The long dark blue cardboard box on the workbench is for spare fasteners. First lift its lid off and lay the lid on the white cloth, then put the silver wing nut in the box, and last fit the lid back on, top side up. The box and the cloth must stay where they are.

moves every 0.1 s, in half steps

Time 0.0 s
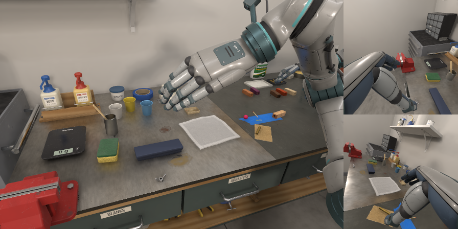C530 R613575426454587480416465541093t515490622i521603619m504605623r487605619l472601598e718535368 L509542346469582548589506546093t515510622i521397619m504395623r487394619l472398598e603554376

hold
Lm500501500
Li498500500m500515501r500508502l500502501
Li496500500m500539494r500536501l501519507
Li495500500m501558477r501558485l504543503
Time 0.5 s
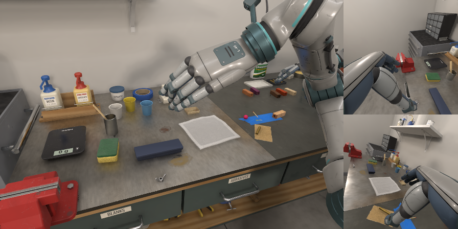C530 R613575426454587480416465541093t515490622i521603619m504605623r487605619l472601598e718535368 L509542346470582548589506546086t515510622i519397619m504421622r487415622l472408603e603554376

Lm502552466r503562465l509561482
Lm502531470r504540461l509550468
Li499500500r503518471l507527470
Lm501504493r501503489l503508483
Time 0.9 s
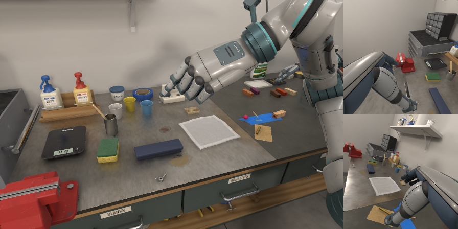C530 R613575426454587480416465541093t515490622i521603619m504605623r487605619l472601598e718535368 L509542346470582548589506546065t515510622i516397619m506463589r491468582l481466575e603554376

Lr500501495
Lr500501497
L497500500499502501500r500501497l501500498
L493498501494504506500
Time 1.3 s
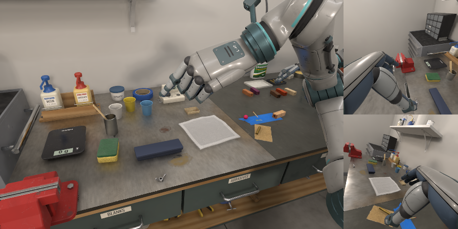C530 R613575426454587480416465541093t515490622i521603619m504605623r487605619l472601598e718535368 L509542346469582548589507545065t515510622i516397619m506464587r491468579l482467571e603554376

L489498503490508507500
L484496504486510511500
L480494505483514514500
L474494505480516517500e501498499
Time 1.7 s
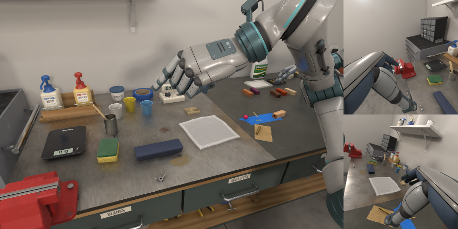C530 R613575426454587480416465541093t515490622i521603619m504605623r487605619l472601598e718535368 L505541347466585541591520535065t515510622i516397619m506464587r491468579l482467570e602555376

L470492506475518521500e501498499
L466490508473518523500e499502501
L463488508468518528500e499502501
L459486509467516529500e499502501
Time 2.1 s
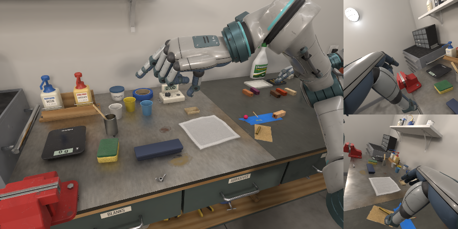C530 R613575426454587480416465541093t515490622i521603619m504605623r487605619l472601598e718535368 L497539348455585528589542516065t515510622i516397619m506464587r491468579l482467570e602554376

L456480506464516532500e496502501
L452478505461514534500e494504503
L452476502460510539500e496506504
L452474502458506540500e497504503
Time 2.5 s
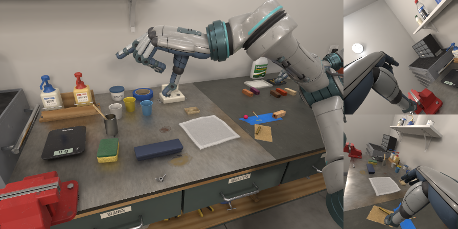C530 R613575426454587480416465541093t515490622i521603619m504605623r487605619l472601598e718535368 L486533348435576508575565492065t515510622i516397619m506464587r491468579l482467570e600555376

L453472498458500540500e497504503
L454470492458494540500e494504503
L457472483458486537500e494504503
L461476476458480534500e494506503
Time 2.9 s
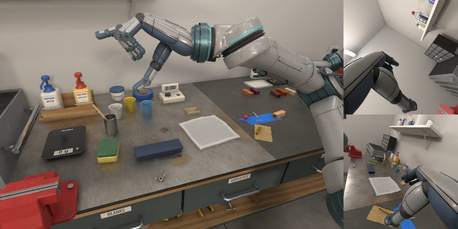C530 R613575426454587480416465541093t515490622i521603619m504605623r487605619l472601598e718535368 L476527345417554482556578473065t515510622i516397619m506464587r491468579l482467570e599555377

L467482468460472530500e494506503
L474492458463464525500e494504503
L480502450464458518500e493504504
L484516443463452508500e489502503
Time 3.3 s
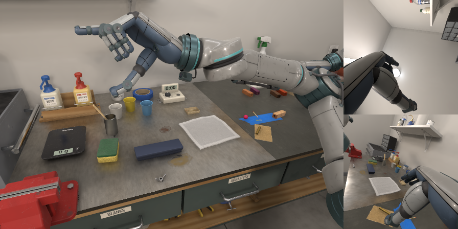C530 R613575426454587480416465541093t515490622i521603619m504605623r487605619l472601598e718535368 L470525334421531448553578466065t515510622i516397619m506464587r491468579l482467570e598555377

L487530443461448493500e486498500
L490540449459444478500e485490495
L495548457457444466500e482484493
L502554465454448455500e480480491
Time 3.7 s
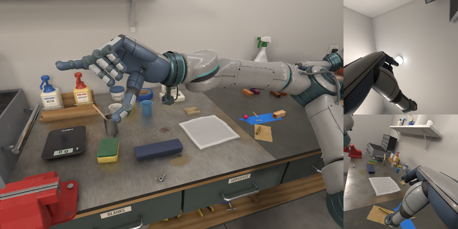C530 R613575426454587480416465541093t515490622i521603619m504605623r487605619l472601598e718535368 L470534322453520414578555471065t515510622i516397619m506464587r491468579l482467570e595554376

L509558475456450445500e480476488
L514564486460454435500e479474484
L518576499466462424500e481468480
L522596520478474419500e484456471
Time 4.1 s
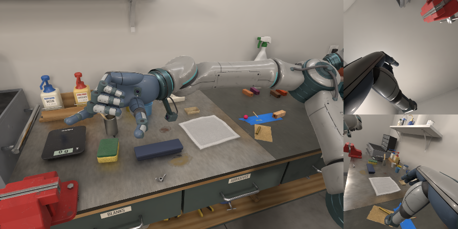C530 R613575426454587480416465541093t515490622i521603619m504605623r487605619l472601598e718535368 L474549320489508401599502489065t515510622i516397619m506464587r491468579l482467570e590548373

L526610547493488426500e491442462
L529602571507502441500e498436452
L536584590515510452500e503436445
L546566600515516458500e506440439
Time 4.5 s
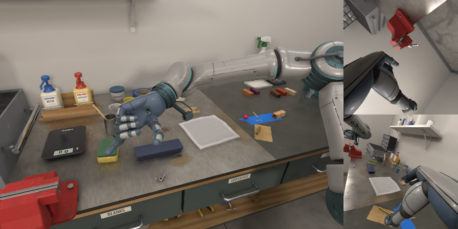C530 R613575426454587480416465541093t515490622i521603619m504605623r487605619l472601598e718535368 L482571337491516402591461485065t515510622i516397619m506464587r491468579l482467570e590536364

L557542606515520464500e506444436
L566518603512522469500e509448437
L573498602510524476500e509454437
L574484598513524490500e511460437
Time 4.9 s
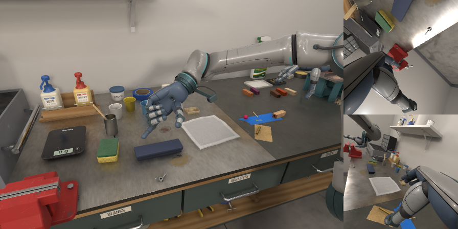C530 R613575426454587480416465541093t515490622i521603619m504605623r487605619l472601598e718535368 L496574360477526406576445466065t515510622i516397619m506464587r491468579l482467570e592525351

L566474589517518512500e514470445
L551474579523512530500e516480459
L535480569527508540500e516488473
L527486563530508540500e516492482
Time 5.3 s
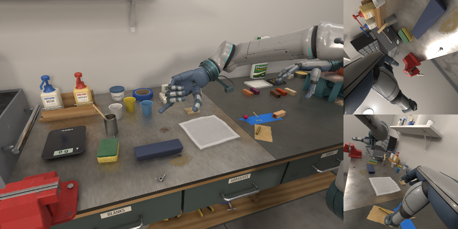C530 R613575426454587480416465541093t515490622i521603619m504605623r487605619l472601598e718535368 L506569376462535414582470451065t515510622i516397619m506464587r491468579l482467570e596520341

L521488557530508537500e514494486
L523488556533510535500e514496486
L526488553532512530500e514496486
L524488551532514528500e513496488
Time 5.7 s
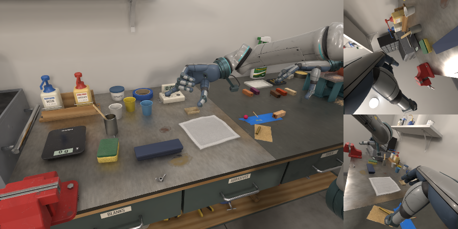C530 R613575426454587480416465541093t515490622i521603619m504605623r487605619l472601598e718535368 L511567389446543427581503442065t515510622i516397619m506464587r491468579l482467570e599519338

L524488549529514525500e512496489
L526488547528514520500e513498490
L526490542525514518500e510498490
L525490537522514515500e509498492
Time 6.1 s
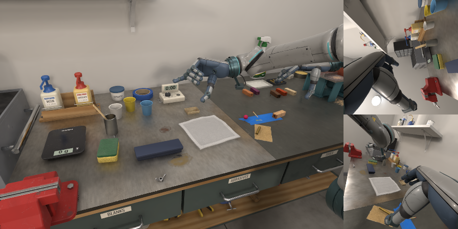C530 R613575426454587480416465541093t515490622i521603619m504605623r487605619l472601598e718535368 L516564399433547443573527437065t515510622i516397619m506464587r491468579l482467570e602519336

L523492533521512510500e507498493
L521494530518512507500e507498493
L518494524515510507500e506500494
L515494519511508506500e504500496
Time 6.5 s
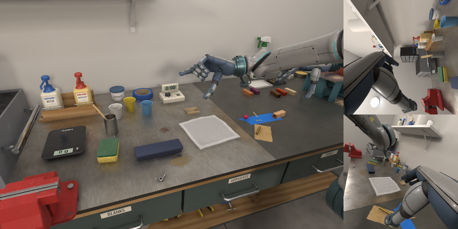C530 R613575426454587480416465541093t515490622i521603619m504605623r487605619l472601598e718535368 L520563405426549454566540436065t515510622i516397619m506464587r491468579l482467570e603518335

L511496514507506504500e502500496
L505498509506504503500
L503500503
hold
hold
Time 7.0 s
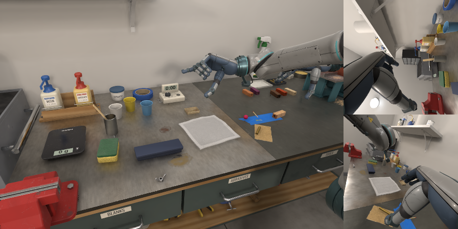C530 R613575426454587480416465541093t515490622i521603619m504605623r487605619l472601598e718535368 L521562407424549458563543436065t515510622i516397619m506464587r491468579l482467570e604518335

hold
L500502500
L499506501499502499500
L498514504494502497500e484496501
L500524506489504494500e473496504
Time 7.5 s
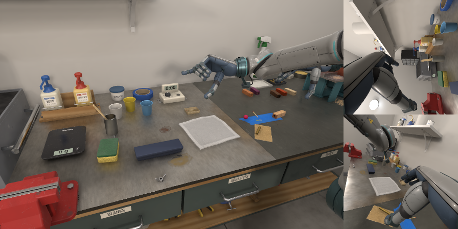C530 R613575426454587480416465541093t515490622i521603619m504605623r487605619l472601598e718535368 L521564408424549457563540434065t515510622i516397619m506464587r491468579l482467570e602518335

L498534507486506491500e465498503
L498542510485508490500e459498503
L501548513482510490500e450500506
L505554514480512488500e440502504
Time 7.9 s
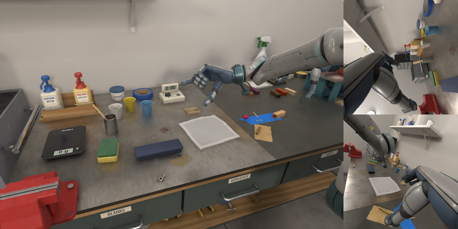C530 R613575426454587480416465541093t515490622i521603619m504605623r487605619l472601598e718535368 L521574410425549456561526425065t515510622i516397619m506464587r491468579l482467570e594518336

L507558516479514487500e432504504
L508562517478516485500e425508503
L511562517478520483500e419514502
L515560519478522483500e415520498
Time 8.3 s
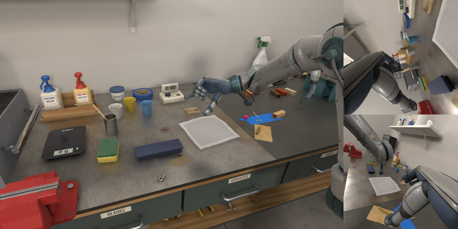C530 R613575426454587480416465541093t515490622i521603619m504605623r487605619l472601598e718535368 L523587414425551458552506415065t515510622i516397619m506464587r491468579l482467570e578520337

L518556519481522483500e410526498
L519552517483524483500e407534495
L518546519486526483500e405542491
L517538517489526486500e407552489
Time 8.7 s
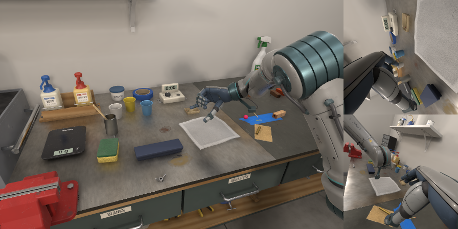C530 R613575426454587480416465541093t515490622i521603619m504605623r487605619l472601598e718535368 L528598418424555465535490407065t515510622i516397619m506464587r491468579l482467570e558527336

L512528516492524486500e410560484
L507522513497522486500e414566480
L500514511500520486500e417574477
L490506507503516489500e424578473
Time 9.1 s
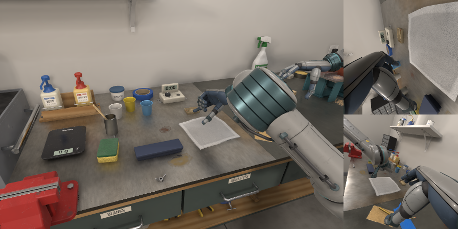C530 R613575426454587480416465541093t515490622i521603619m504605623r487605619l472601598e718535368 L529602421425562476519485403065t515510622i516397619m506464587r491468579l482467570e540541332

L482500501504512490500e431584469
L472494497507510493500e440586466
L462492489509506495500e450586465
L454492483510502496500e457588461
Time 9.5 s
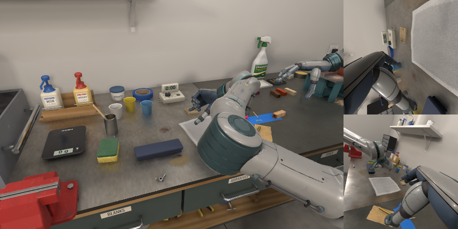C530 R613575426454587480416465541093t515490622i521603619m504605623r487605619l472601598e718535368 L522600420427567485512490401065t515510622i516397619m506464587r491468579l482467570e527559325

L447492476510498496500e467586460
L440494469509494497500e475582460
L439496462507492499500e483576459
L437498458507490499500e490570460
